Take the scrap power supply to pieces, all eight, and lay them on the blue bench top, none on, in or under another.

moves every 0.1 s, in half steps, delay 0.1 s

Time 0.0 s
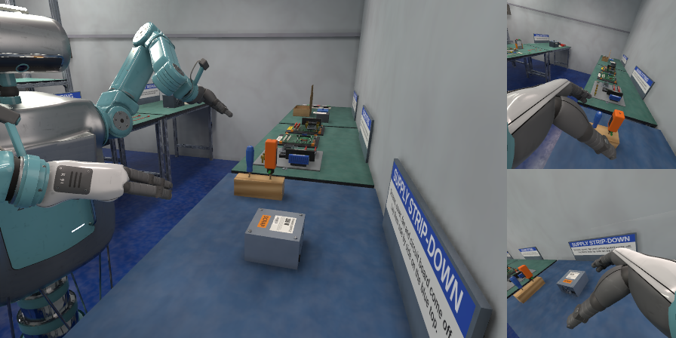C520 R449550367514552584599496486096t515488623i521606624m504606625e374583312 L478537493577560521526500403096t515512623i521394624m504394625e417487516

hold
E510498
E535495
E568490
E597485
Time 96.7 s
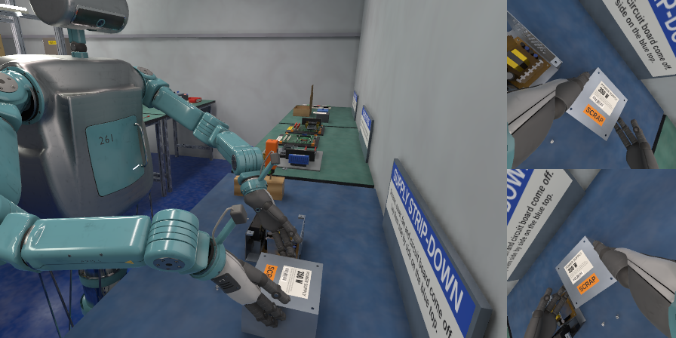C520 R504591370539526588538583459024t556604574i527638603m504648608e403559347 L509591389491527404446418482024t555396574i526362602m503352607e466554495

R493454479i500501498 L503452522i500499499m501508507
R497428482i500505495m501498502 L505430517i501495495m501503503
R496418489i500505494m500504497 L504420513i501494494m501499499e522468523
R497424490i500504495m500509492 L500424508m501493494e520466517
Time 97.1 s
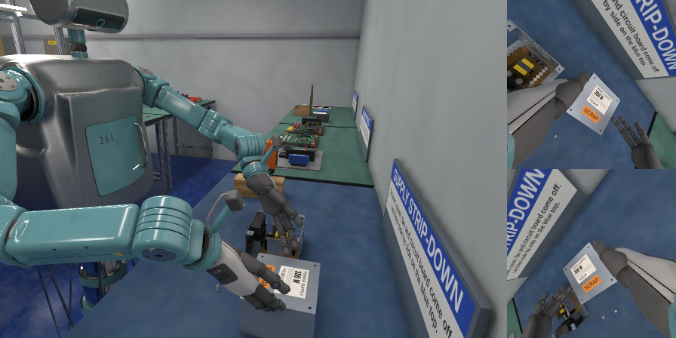C520 R503581367538524589539583461022t556604574i527641600m505642613e402556345 L509581392489525404446417485023t555396574i526360600m504358613e468552499

R498438494m500509491 L502438506m501492493
R499462496m500508492 L501462504m500492492
R499484498t499500501 L501484502m500495494
L500496500m500497496
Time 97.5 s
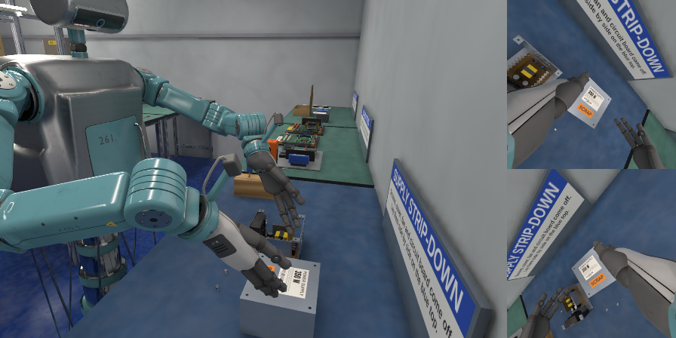C520 R503570366538524589539583461029t556604574i527643597m505652603e403551342 L510569394489524404446417485028t555396574i526357597m504349605e472546502

R500500500 Lm500497496
hold
Rt503499500i499499502m500499501
R500500500t519481511i496491510m499477517
Rt522453530i492477520m499430522
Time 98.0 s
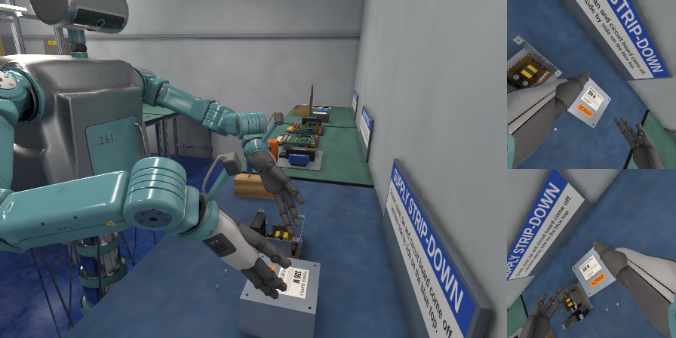C520 R503569366538524590540583461030t557603575i526643597m505653603e403551342 L510569393489524404446417485028t555396574i526357597m504349606e472546502

Rt501424544i491470522m500399490
Rt458408541i493471518m502417460
Rt441424523m500457452
Rt456454506m501490472
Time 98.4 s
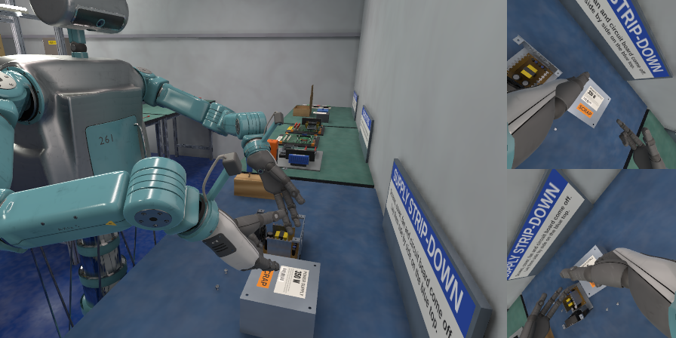C520 R503569366538524590540583461054t541509626i516609622m505546585e403551342 L510569393489524404446417485028t555396574i526357597m504349606e472546502

Rt480478497i499497501m501498493
Rt490492497m501499497
R502502506497496497500t493504500i499495501 L506504506501504497500
R503504516493488492500t495506501i500493502 L519510519505514490500
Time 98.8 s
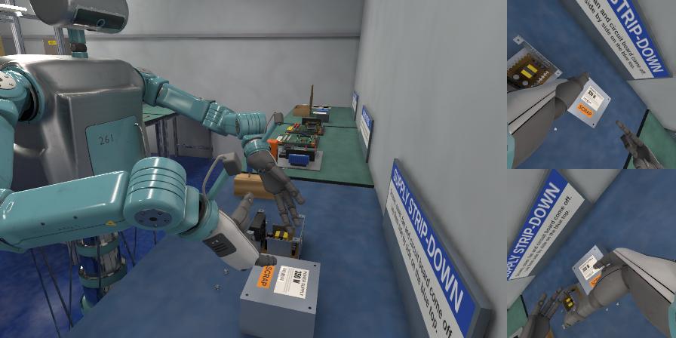C520 R503569366537524590540583461072t518488623i515606624m506544576e403551342 L510569393488524404446417486028t555396574i526357597m504349606e472546502

R505510530489476485500m500500499 L534518534509526482500
R507514542483464478500t500504502i500493502m500500498 L548524548515536474500
R507514550479458473500t500500501i500499500m500500499 L556530558518542471500
R505514551478456471500t500500501i500498500 L554534565518544469500
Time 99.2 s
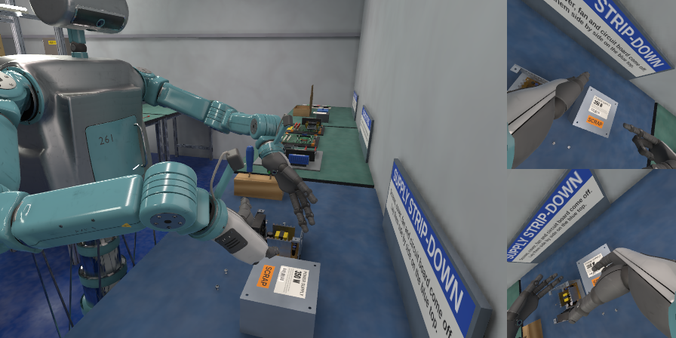C520 R503572374519531593561571464060t516495625i515597626m506544574e406553346 L519575404471537412430429493028t555396574i527357597m504349606e473544504

R505514551478456471500t500501500i500498500m500500498 L544534568518544469500
R506514553478456471500m500500497 L536534568518544469500
R507514555478456471500t500498500i500502500m500500501 L527530565518544469500
R507514555478456471500t500499499 L520528559518544469500
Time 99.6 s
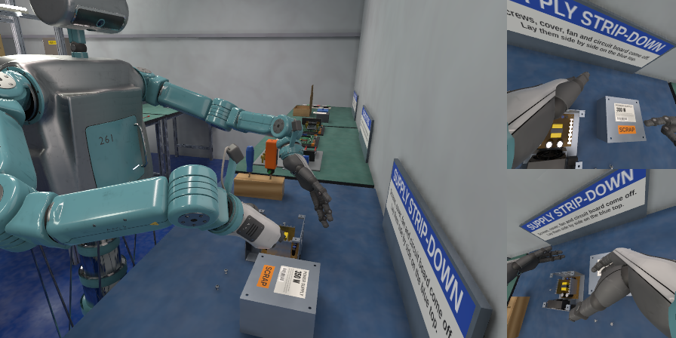C520 R504575384499542591581553476058t516496625i515595626m506544572e411554349 L525582417456553427418443508028t555396574i527357597m504349606e474543505

R506514553476456472500 L515526556519546467500
R506514553476456472500 L512526557519546467500
R507514555478456471500 L511528562520544469500
R505512557478456471500 L508530565518544469500
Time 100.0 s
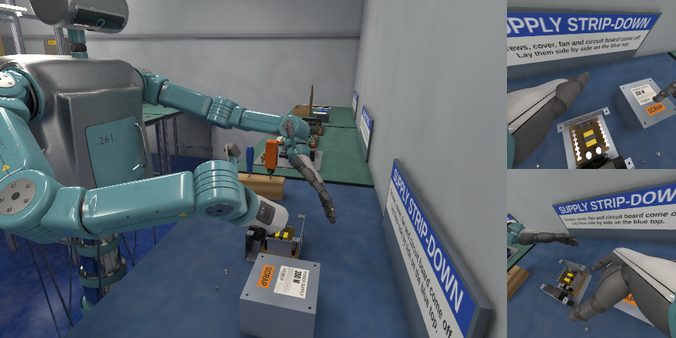C520 R504579397480560577596529502061t516495624i515599626m506544574e419554357 L529589432451575455413462532028t555396574i527357597m504349606e474542508

R503512556478456471500e527492525 L505530563518546469500
R503514556478456471500 L503530562520546469500
R503514556479458473500 L500528559520544469500e502500539
R503514556479458473500 L495528558518544469500e502502547
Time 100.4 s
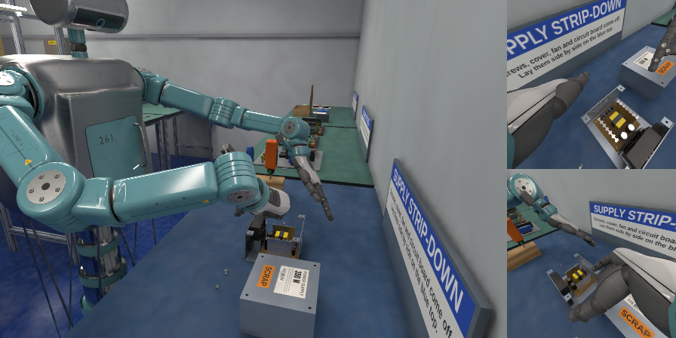C520 R505583408472576559595512530061t516495624i515599626m506544574e425553363 L530596446459589481421476556028t555396574i527357597m504349606e475543515

R503514556476456472500 L492528563518544471500
R501516556476456472500 L488532569516542472500
R501514556478456471500 L484534576516542472500
R499514557478456471500 L476534583518542471500
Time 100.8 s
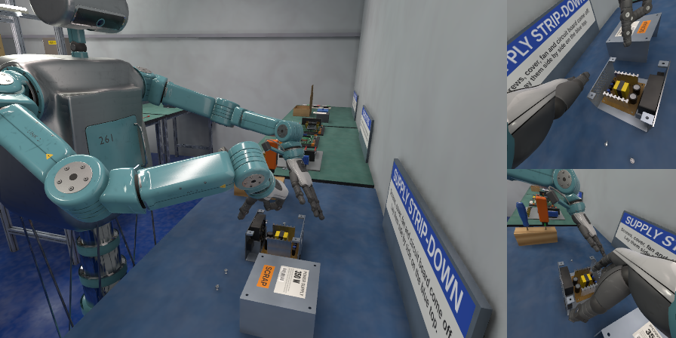C520 R505586418474589538584501555061t516495624i515599626m506544574e429552368 L528602459475597501435483574028t555396574i527357597m504349606e474544525

R499514557478456471500 L466536586518542471500
R499514557479456473500 L459536584518544471500
R499516557479458473500 L459536576518540476500
R499516557478458471500 L469526556513530481500
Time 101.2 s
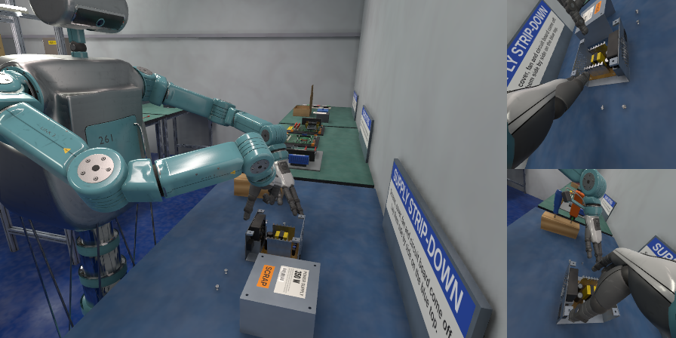C520 R505590429484597516561497579061t516495624i515598626m506544574e433551376 L522610478500598518458484589028t555396574i526356596m504349606e469546544

R498514549480462475500 L482514535509518489500
R499510538486470481500 L492506515505508496500
R499508523492480488500
R500504508
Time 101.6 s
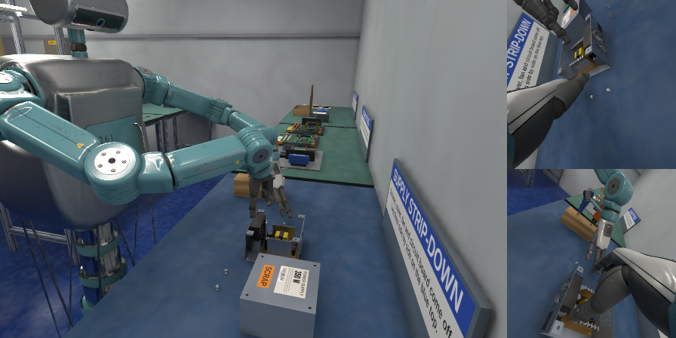C520 R506593438498600501539499592061t516495624i515598626m506544574e436551383 L519612485510597523467482593028t555396574i527357597m504349606e465547552

R501500502499498498500 L499500498
hold
hold
R500514500
R500528500
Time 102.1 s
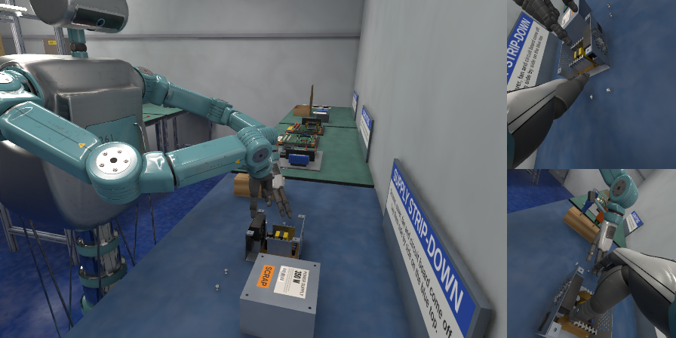C520 R506593439500600500537500593061t516495624i515598626m506544574e436551384 L519612485509597523467481593028t555396574i527357597m504349606e465547552

R500540500498502501500
R502544499
R502542499
R500536500
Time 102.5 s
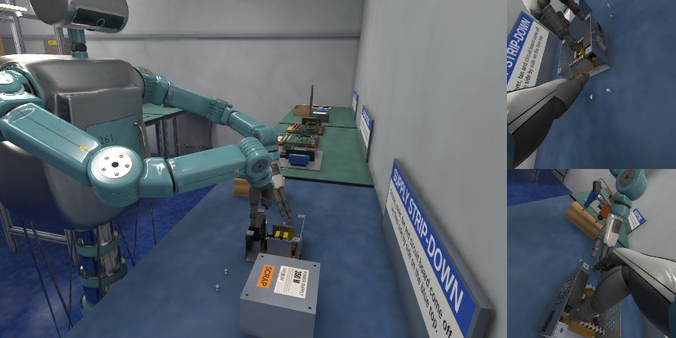C520 R506600438500600500538500593061t516495624i515598626m506544574e435553385 L519612485509597523467481593028t555396574i527357597m504349606e465547552

R500526500
R500518500
hold
hold
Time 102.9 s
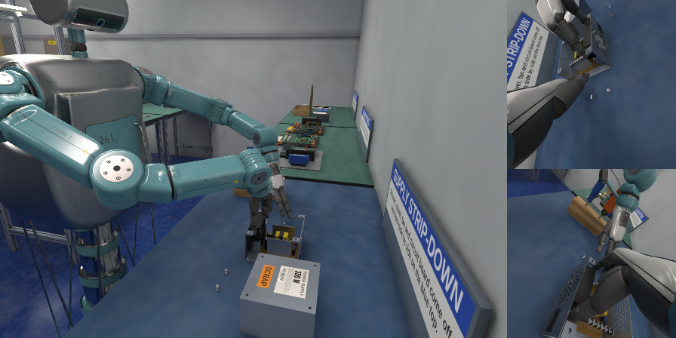C520 R506607438500600500538500593061t516495624i515598626m506544574e435555387 L519612485509597523467481593028t555396574i527357597m504349606e465547552

hold
Rt500506500i500496499
hold
Rt500506500
Rt500506500i500495500
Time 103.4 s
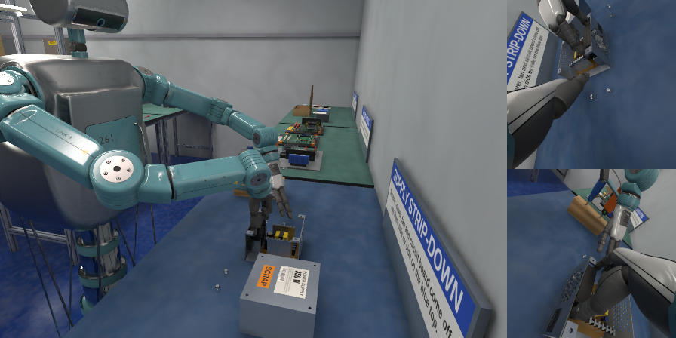C520 R506607438500600500538500593055t516499624i515595625m506544574e435555387 L519612485509597523467481593028t555396574i527357597m504349606e465547552

Rt500502500i500497500
Rt500508501i500490501m500500499
Rt500516501i501482501m500500497
Rt500523500i501477501
Rm500500497
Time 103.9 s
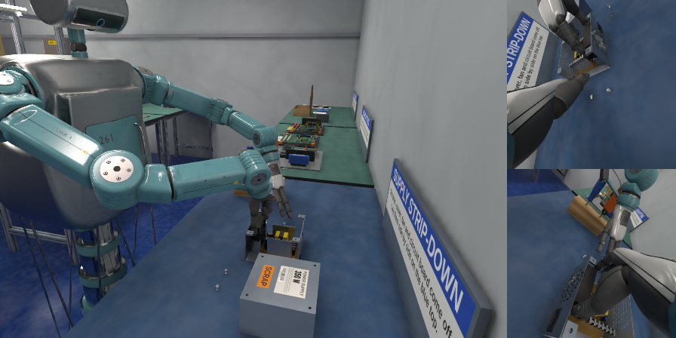C520 R506607438500600500538500593051t515502625i515592625m506544572e435555387 L519612485509597523467481593028t555396574i527357597m504349606e465547552

Ri501478500m500500497
Rm500500497
Rt501523499m500500497
hold
R500494500m500500497
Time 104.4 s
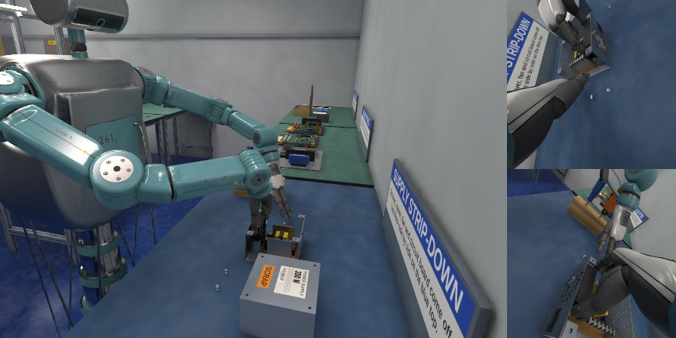C520 R506607438500600500538500593051t515502625i515592626m507544569e435555387 L519612485509597523467481593028t555396574i527357597m504349606e465547552

R500480500
R500462500e506482486
R500446500t501522499m500500497
R500434500
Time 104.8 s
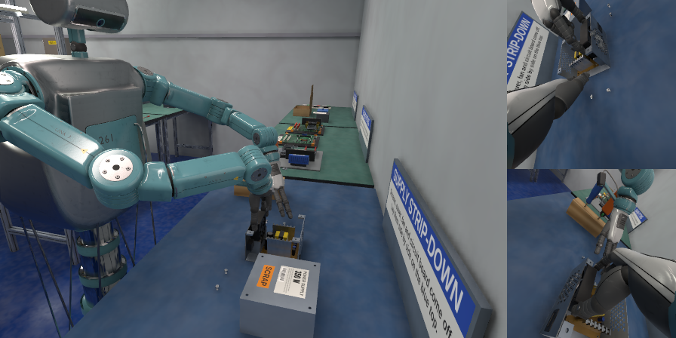C520 R506603438500600500538500593051t515502624i515592626m507544566e435554386 L519612485509597523467481593028t555396574i527357597m504349606e465547552

R500432500
R496432499m500501499
R489432493
R470448478
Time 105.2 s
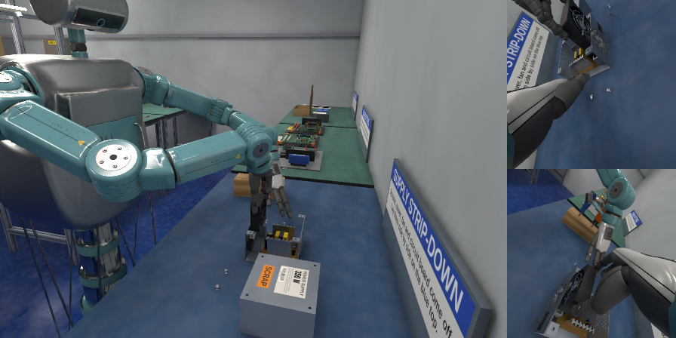C520 R505587438500600500538500593051t515502624i515592626m507544563e437547381 L519612485509597523467481593028t555396574i527357597m504349606e465547552

R444474461
R425496448
R419500443
R418502444e440516420
